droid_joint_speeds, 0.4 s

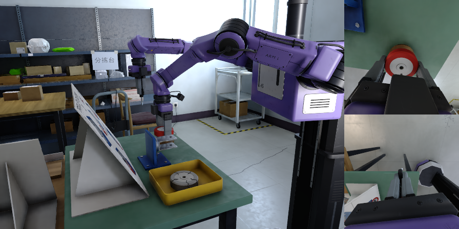R joints 107 40 77 68 -39 -114 -53, 614 -282 181, 0 0 -100, -88 -47 0, 9. L joints 115 -16 42 63 -16 -72 89, 525 -82 47, 0 0 -100, 28 -96 0, 79. Torso joints 736. Camera 575 875 385, -9 -96 -27, -99 10 -3

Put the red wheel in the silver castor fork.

[0.00, 0.00, 0.00, 0.00, 0.00, 0.00, 0.00, 0.99, 0.38, 0.29, -0.02, 0.74, -0.10, 0.33, 0.00, 0.29, 0.000]
